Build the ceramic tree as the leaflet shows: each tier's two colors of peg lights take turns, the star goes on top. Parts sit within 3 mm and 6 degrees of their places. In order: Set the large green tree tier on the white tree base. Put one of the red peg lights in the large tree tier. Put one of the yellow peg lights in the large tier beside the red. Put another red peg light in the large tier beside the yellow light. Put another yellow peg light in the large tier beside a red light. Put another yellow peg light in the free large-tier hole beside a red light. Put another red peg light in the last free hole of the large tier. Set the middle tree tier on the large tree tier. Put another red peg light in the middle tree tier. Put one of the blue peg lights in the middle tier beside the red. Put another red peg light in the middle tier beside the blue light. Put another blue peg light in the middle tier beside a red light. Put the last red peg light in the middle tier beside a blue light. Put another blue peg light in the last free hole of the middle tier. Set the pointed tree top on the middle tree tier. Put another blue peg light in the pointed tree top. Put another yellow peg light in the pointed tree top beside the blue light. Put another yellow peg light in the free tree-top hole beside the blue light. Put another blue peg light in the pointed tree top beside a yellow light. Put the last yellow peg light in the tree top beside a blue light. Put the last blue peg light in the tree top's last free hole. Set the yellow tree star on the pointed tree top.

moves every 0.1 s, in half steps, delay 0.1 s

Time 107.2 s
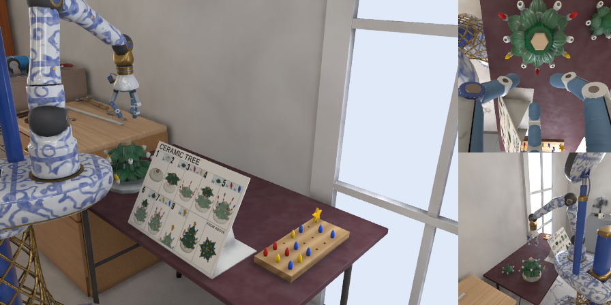C522 R410618631501600502593498536048t500468647i528516647m473516646e370518572

B514441501
B514442501
B512447501
B510455501
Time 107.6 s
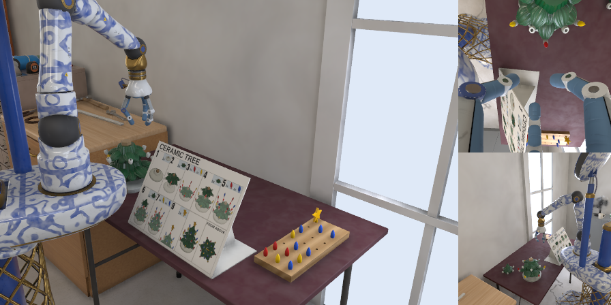C522 R425618610501600502593499536048t500468647i528516647m473516646e385518551

B508465500
B505478500
B502491500
hold
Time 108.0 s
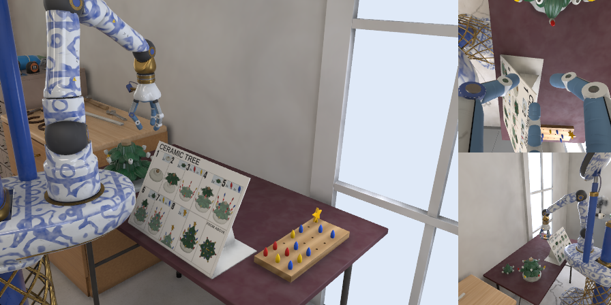C522 R433618599501600502593499536048t500468647i528516647m473516646e394518537

hold
hold
hold
R512498503t500506500i496497500m504498500
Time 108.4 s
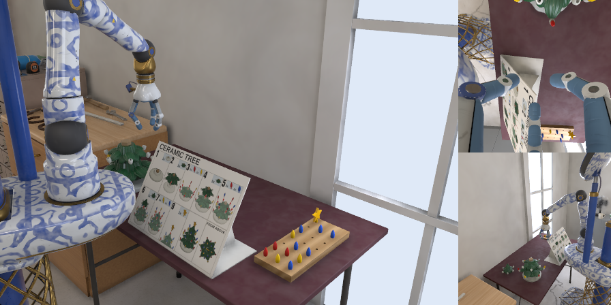C522 R433618599501600502593499536048t500468647i528516647m473516646e395518537

R527496505
R548496502t500506500
R564500496t500505500i496498500m504498500
R581508485i496498500m504498500
